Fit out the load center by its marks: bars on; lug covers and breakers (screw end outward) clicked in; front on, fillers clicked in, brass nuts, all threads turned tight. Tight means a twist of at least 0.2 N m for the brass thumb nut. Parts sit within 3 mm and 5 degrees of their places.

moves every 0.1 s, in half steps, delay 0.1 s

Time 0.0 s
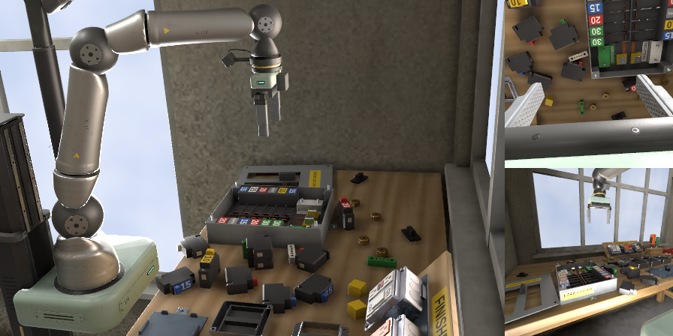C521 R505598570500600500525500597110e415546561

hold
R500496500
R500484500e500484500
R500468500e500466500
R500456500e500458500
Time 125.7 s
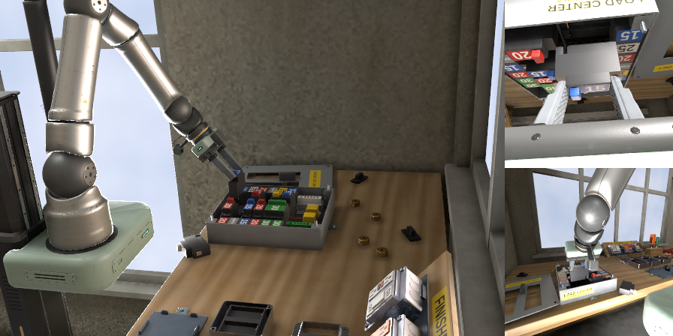C521 R481645619562577483526500597049e406525593

hold
hold
R500518500500498498500
R498538498
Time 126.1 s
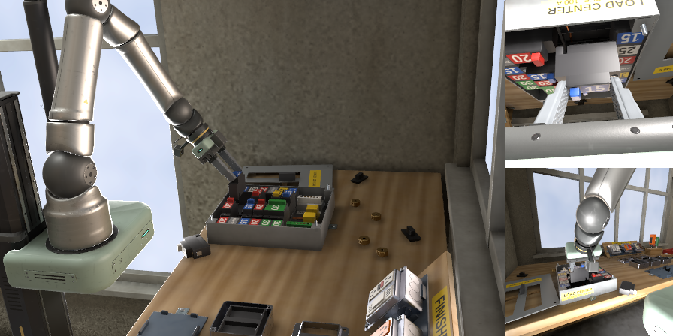C521 R481645619562577484526500597049e406526593

R498544500
R500540500502500500500
R500536500
R500530500
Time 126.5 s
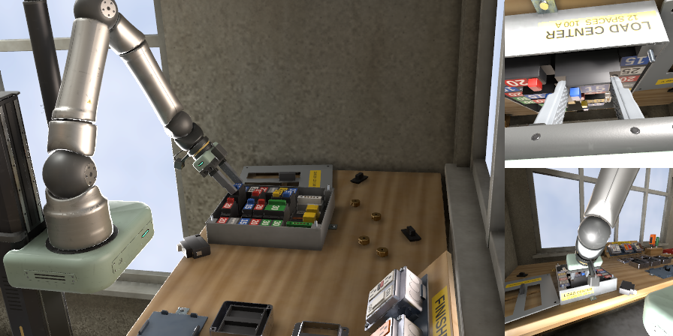C521 R480655618563576484525500597049e408530602

R504528499
R508526498
R509526496
R507524496
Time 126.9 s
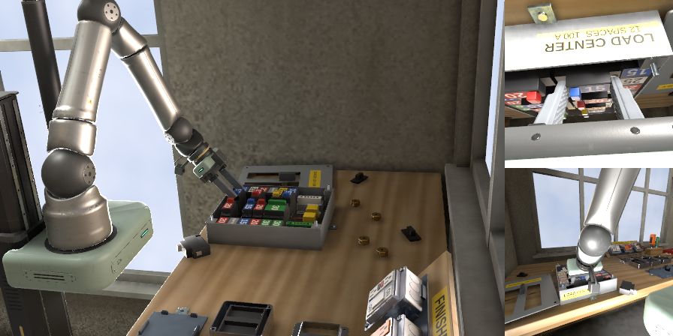C521 R480658619563576484525499597049e409533606

R505514497
R502504498
R500498498
R500494498
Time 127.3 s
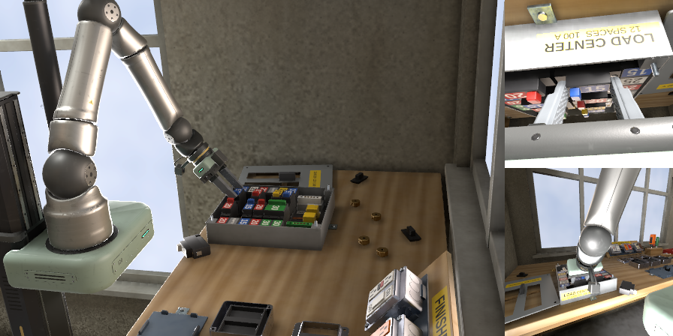C521 R480658619563576484525499597049e409533606

R500492498
hold
hold
R500492500498500500510
R500492500498500500508
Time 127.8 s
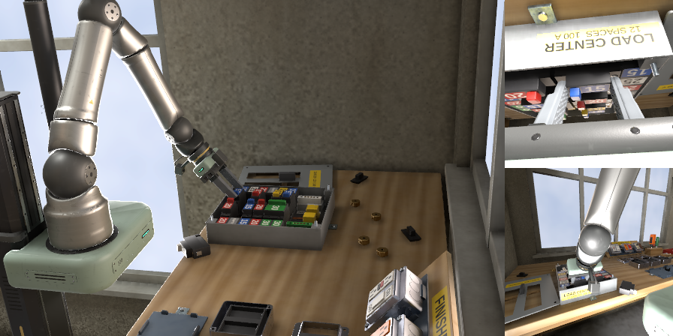C521 R480658619563576485525499597049e409532605

R498494498
hold
R500486500500500500500
R502456502502500500500
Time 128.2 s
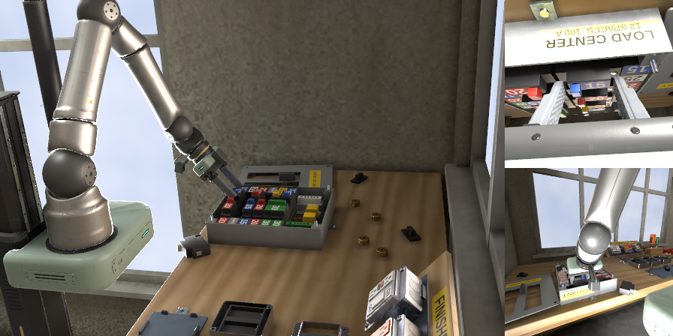C521 R480657618563576484525500597057e409532605

R505430495509504504515
R509412484524508515500
R507422474534512523500
R501454469535514527500
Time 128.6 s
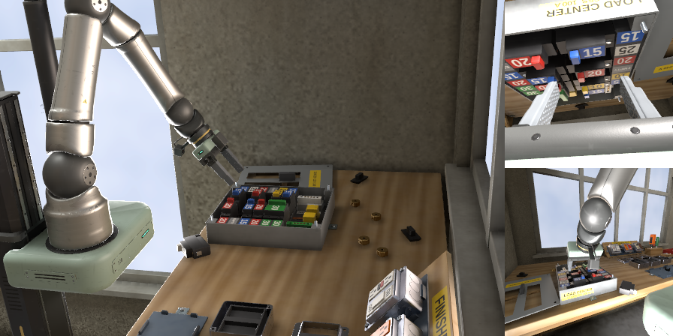C521 R481646618560579487527495596072e407523587

R499480469533516528500
R497490468533516528500
R490498465531514528500
R486504464529514529500
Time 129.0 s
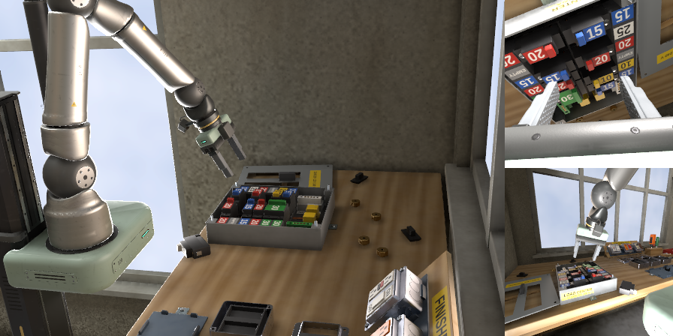C521 R481636610540591506543476587072e405519569

R482508463529516530500
R474514455532518536500
R468520450536520541500e528502479
R460528441537522547500e547506480
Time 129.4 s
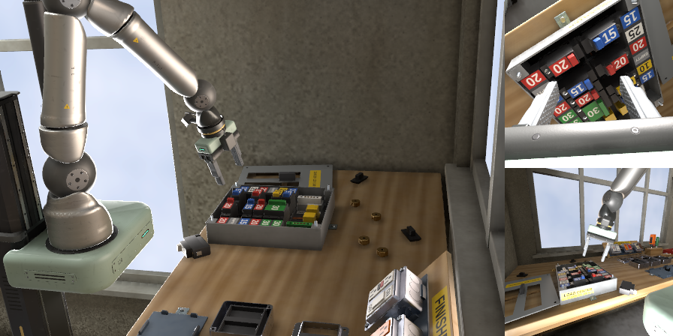C521 R477638600519595524560469574072e405518563

R450538429539524555500e567514479
R443548425535524556500e587524477
R436556424530522555500e606534471
R438564430525518548500
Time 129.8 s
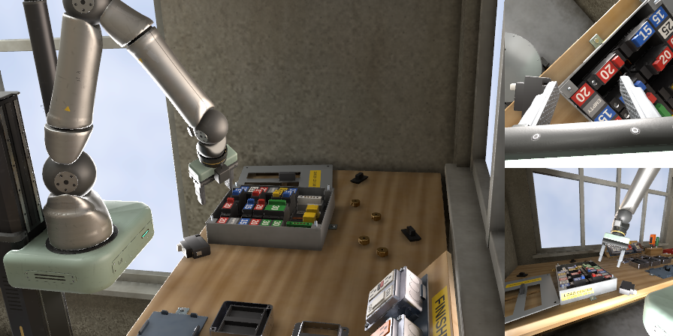C521 R466646586490587549582479554072e419521559

R442568441519512541500
R458562460512506526500
R479550478505504513500
R490528492
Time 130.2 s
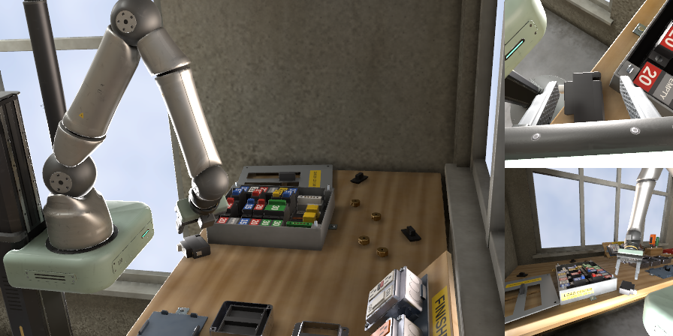C521 R454660573472572564590498543072e443533550

R498510498498500502500
hold
hold
R502522500500498500500
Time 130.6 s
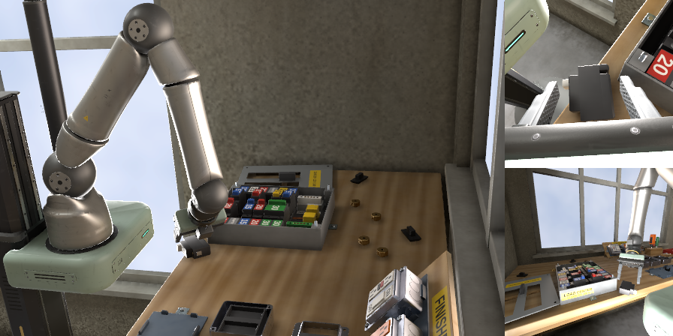C521 R453663572470571564591500542072e447536549

R500542500
R502542500
R500530498
R500518500
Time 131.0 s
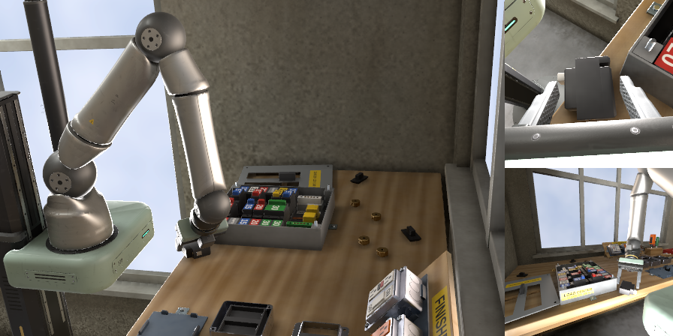C521 R453669572469571564590500543072e454541547

hold
hold
R500498500500500500460
R500500500500500500460
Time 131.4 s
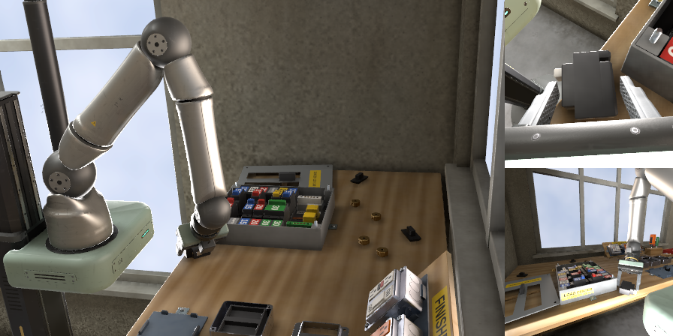C521 R453672572470571564590500543072e456543547

R500500500500500500460
R500500500500500500490
R500500500500500500490
R498500500500500500490
hold
R500500500
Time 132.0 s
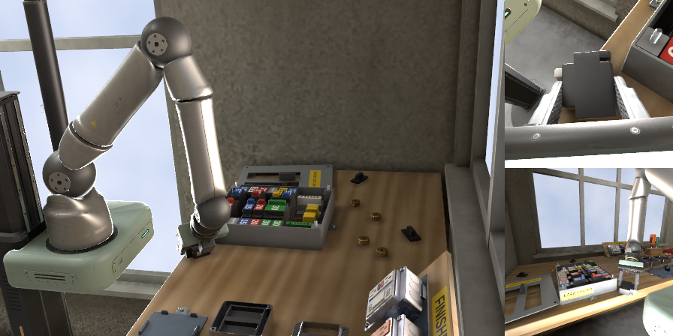C521 R453672572470571564590500543057e455543547

hold
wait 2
R492484493498490498500
R486468483495478497500
R491470469492460493500
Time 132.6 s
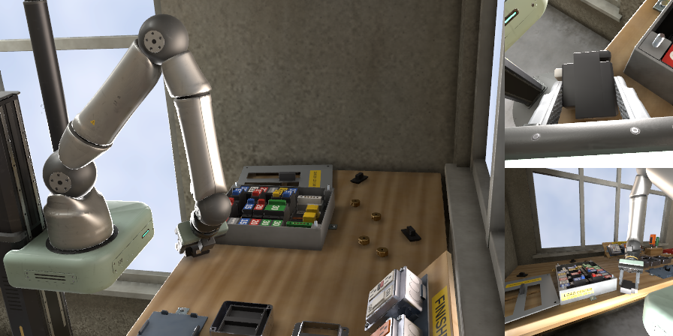C521 R452670571467572561588500548057e454541548

R507480458492442493500
R537490455493432497500
R564494457497432503500
R586500463501438506500
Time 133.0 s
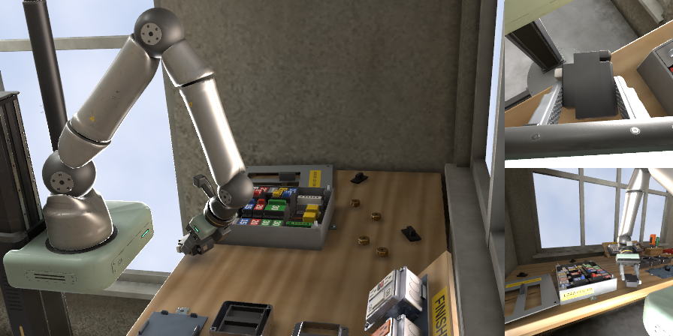C521 R457666562447576538559500581057e452539554

R594504471504448507500
R580510481504462507500e553556519
R559512489503476505500
R530508496
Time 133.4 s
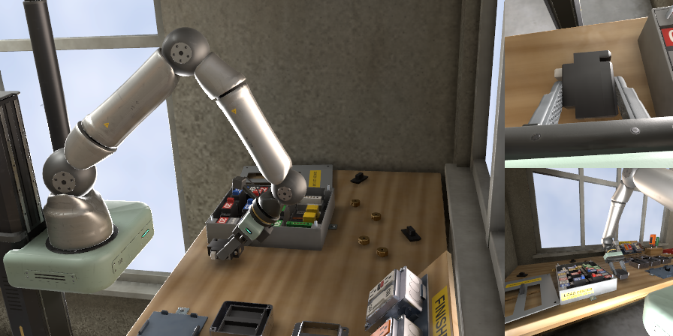C521 R475667556433572519527500596057e463550558

R508504498500498500500
hold
hold
R498510502500500502500
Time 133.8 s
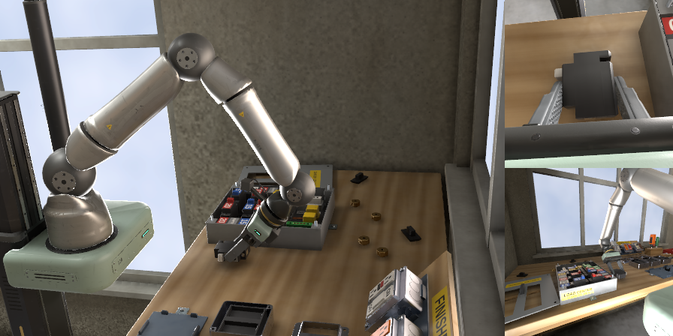C521 R478668556432571517525500597057e466553559

R498518502
R500520500502500502500
R500516500
R500510500
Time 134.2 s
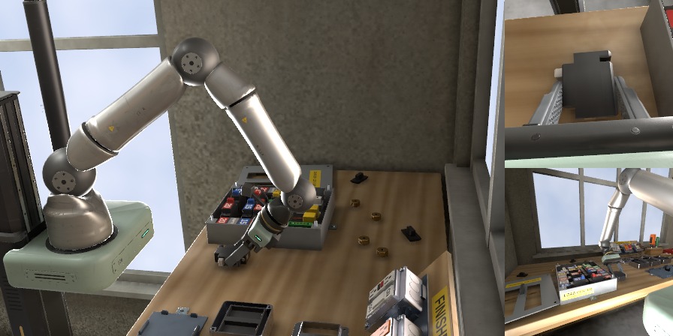C521 R477672556431570518525500597057e468555559

hold
hold
R500502500500500500515
hold
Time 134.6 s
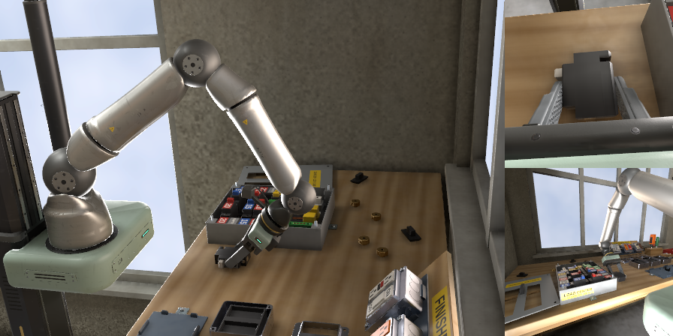C521 R477672556431570518525500597057e468556559

hold
hold
R500484500
R500456500500504500500
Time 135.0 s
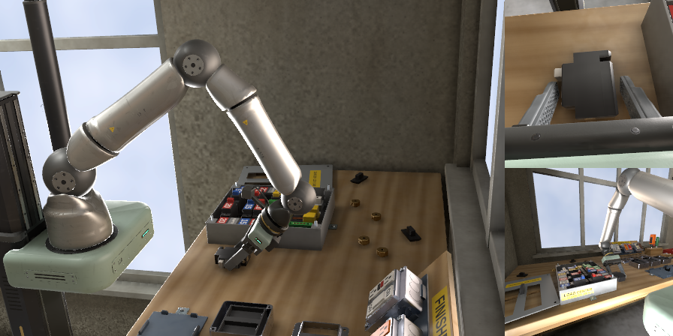C521 R477672556431570518525500597072e468556559

R498448498496520493492
R499466494490546484500
R498482492489566480500
R498488492494572481500
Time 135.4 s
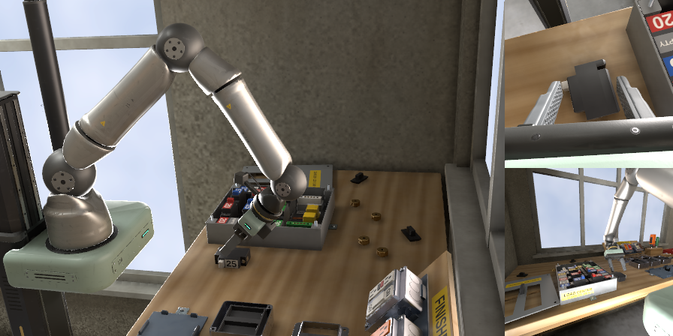C521 R477664555443577530547501588064e461547556

R498492492499574486500
R498494490506574490500
R498496490511574494500
R498496492518572498500e481490459
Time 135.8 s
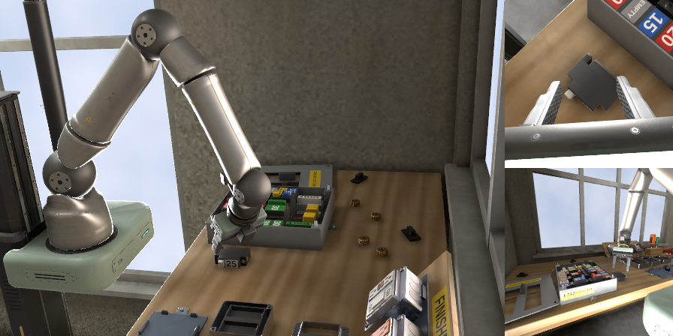C521 R477662554476580554587494548064e451538548

R498498492525570503500
R500500490530566508500
R498504490533560509500
R499510494533550509500
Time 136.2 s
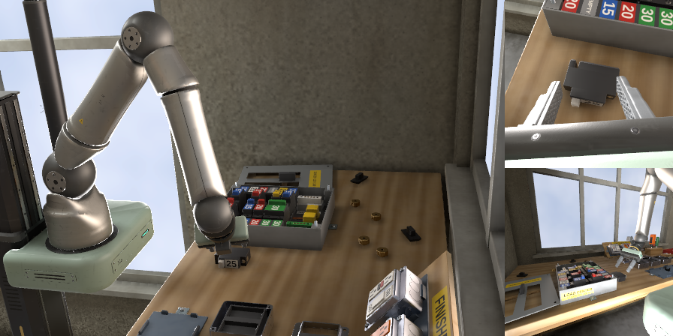C521 R476662552507567574600494496064e448538537

R499510496524532507500
R500504498511514504500
R500500500
hold
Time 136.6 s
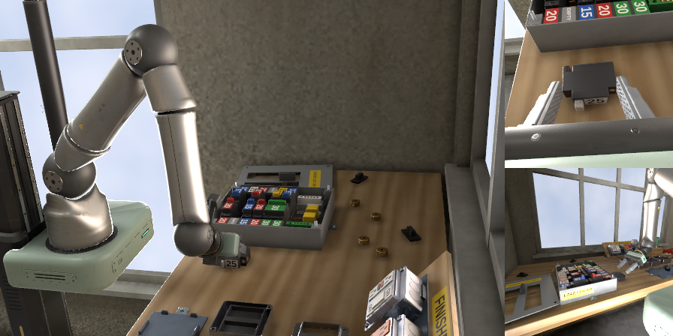C521 R476663551521557580597500475064e451543528

hold
R500522500500498500500
R498542500
R500542500498498500500
R500530500
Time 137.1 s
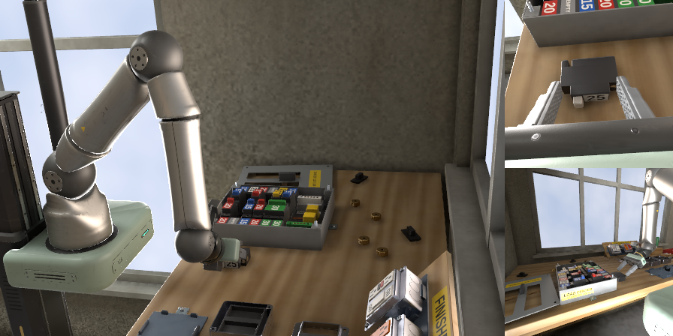C521 R476668551520557580597500476064e454547526

R500518500
hold
hold
R500498500500500500460
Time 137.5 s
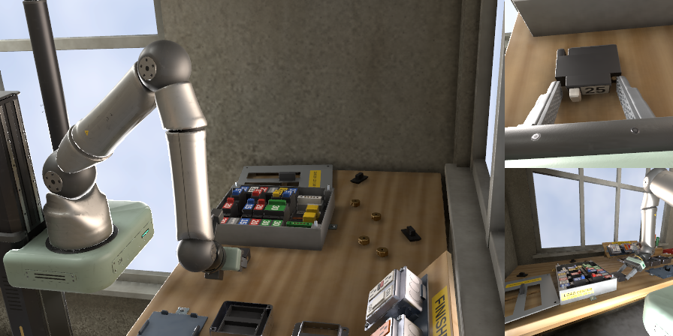C521 R476672551519558579597500476064e457551525

R500500500500500500460
R500500500500500500460
R500500500500500500490
R500500500500500500490
R500500500500500500490
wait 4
R503470503500500498500
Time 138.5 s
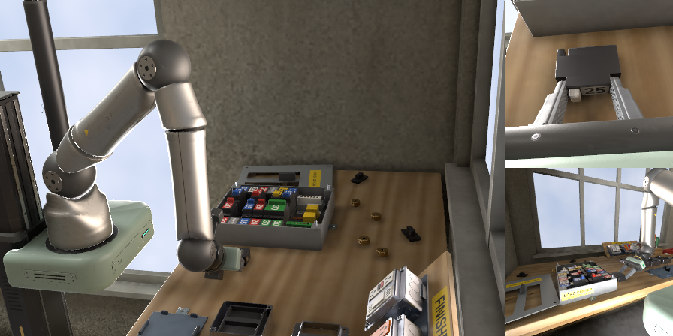C521 R476672551519558579597500476049e457550525

R510438510497498495500
R526418527489494488500
R546412543482490482500
R556414557476488475500
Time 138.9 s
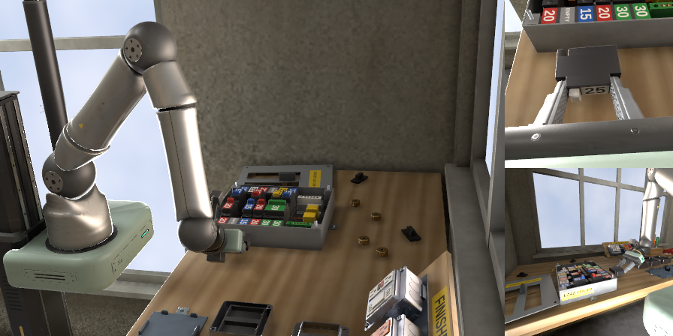C521 R479661554521560577597494478049e448540532

R559420565471484470500
R559426571466480466500
R557428575461478463500
R551432581455474463500
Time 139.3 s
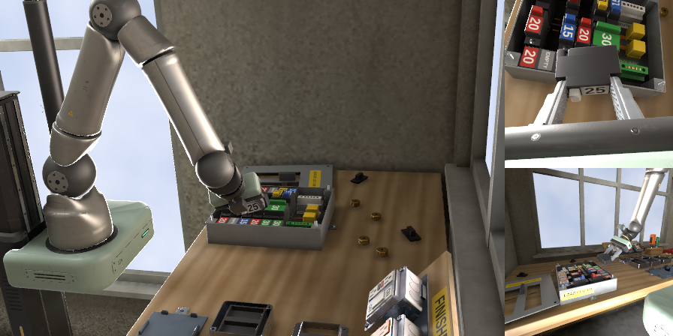C521 R492643568526571565595470495049e430526548

R545438584451470462500
R534446583447468464500
R523454577448468468500
R513462567453470473500
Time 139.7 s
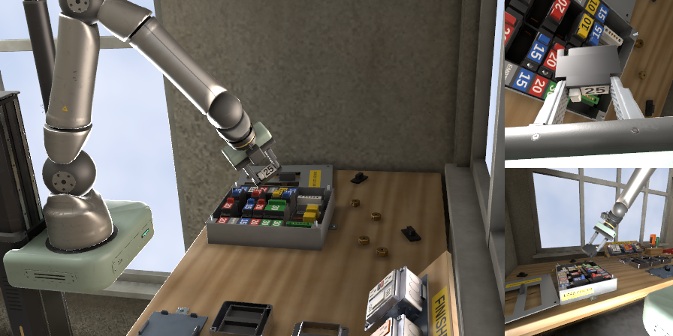C521 R501629586536583542581450531049e414520558

R502474555458472478500
R496480548461474482500
R491486545462476484500
R483494545460476486500
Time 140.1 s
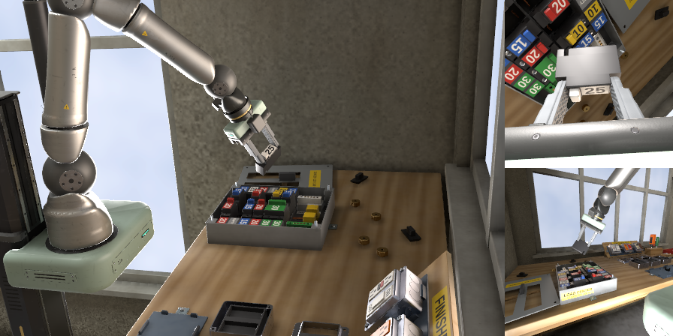C521 R503623599544587522561453564049e408518563

R478500542459476489500e490502531
R472508541456476487500
R453530549446470487500
R443554549444468490500
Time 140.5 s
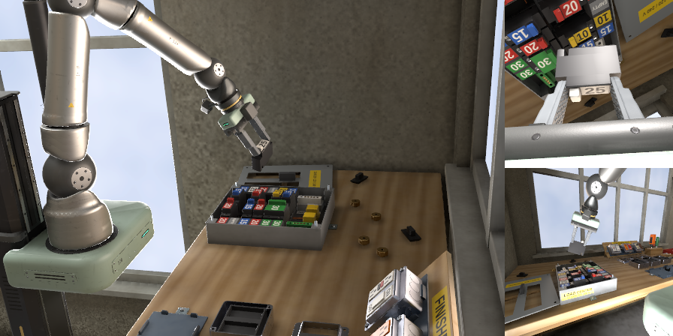C521 R498623609550587504543472586049e406519569

R454572535459476492500
R469576519477486497500
R483562506490494500500
R492540502496498501500
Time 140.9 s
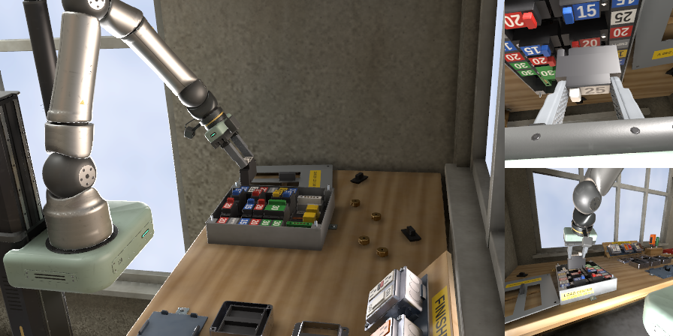C521 R489635616556582487526497596049e409523584

R496518499
hold
hold
hold
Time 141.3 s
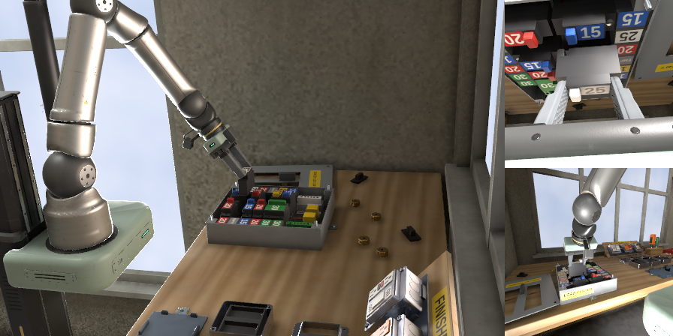C521 R487643617556582485524501597049e411524588

R500516500
R500534500
R500542500500502498500
R500540500
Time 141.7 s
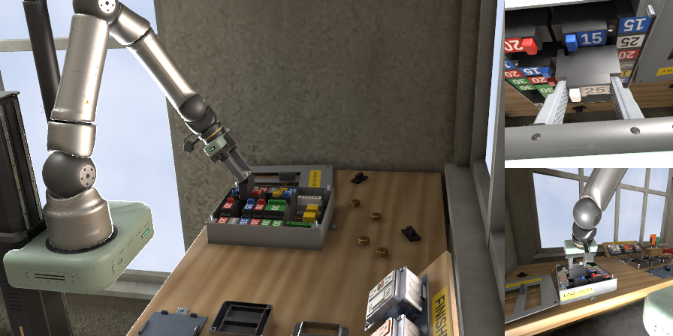C521 R487646617556582486525501597049e412526591

R498536500
R500534500
R500530500
R500524500500500500510
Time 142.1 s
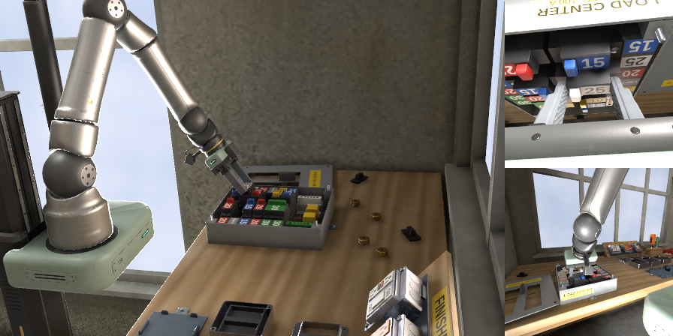C521 R487655617556581485525500597049e415530599

R500512500502500500508
R500504500
hold
R500500498499500504500
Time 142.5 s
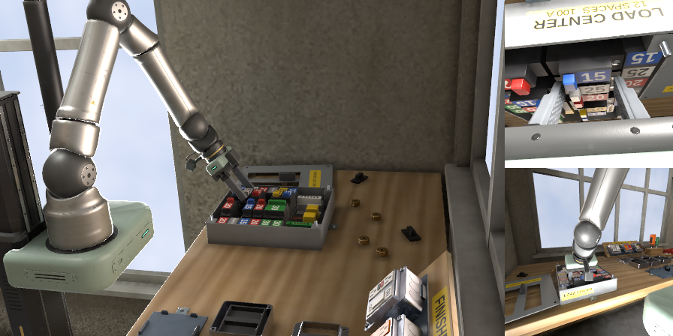C521 R487658617556581486525500597057e415532602

R500496498504500520500
R500490498510500535500
R502492500511500543500e557486424
R500500502512500546500e560500438
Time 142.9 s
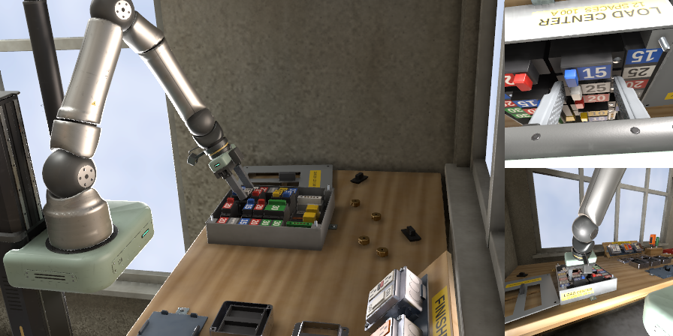C521 R487657616544589488526500597057e421530594

R498508502513500548500
R498514500513500548500
R498514500513498542460e565524461
R498508502507498523460e535514482
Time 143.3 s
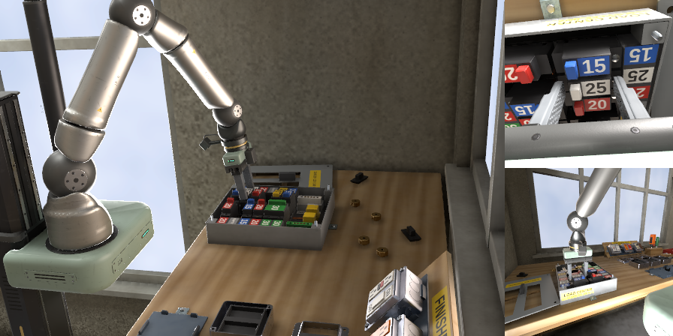C521 R487659617510599496526501597057e435531581

R498502500502500508490
R496504501500500502490
R496504501500500500490
hold
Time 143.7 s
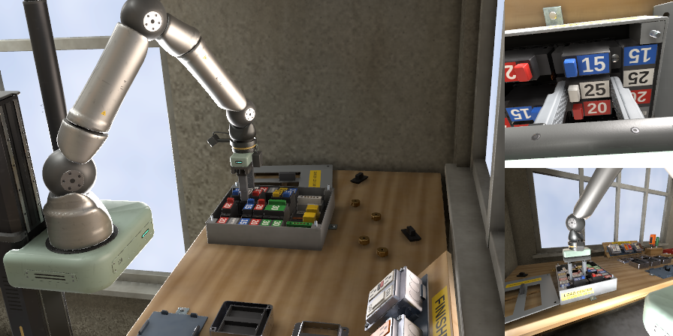C521 R487659617500600500526500597049e440533579

hold
hold
hold
R498512500
R498520500
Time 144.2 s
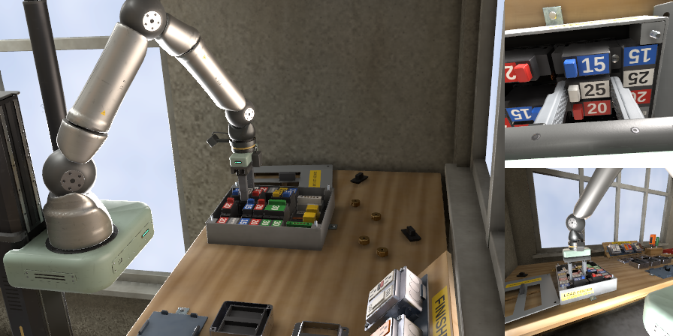C521 R487659617501600500526500597049e440533579

R498526500
R500532500
hold
hold
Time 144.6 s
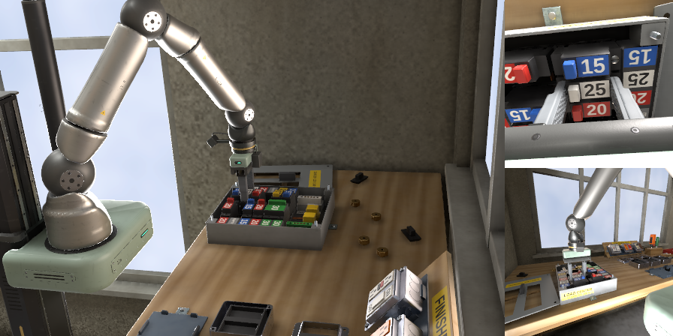C521 R487660617501600499525500597049e440533580

R500520500
R500506500
R500500500
R500494500
